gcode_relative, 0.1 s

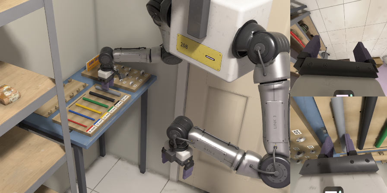R 72 -584 855, 0 -1 -100, 94 34 -1, 34. L 275 110 933, 0 0 -100, 0 100 0, 94. Base. Camera 1010 742 1903, -55 -61 -57, -75 66 2

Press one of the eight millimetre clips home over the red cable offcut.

T1 G91 G1 X-19.2 Y1.0 Z1.6 A0.0 B0.0 C0.0 S30.8
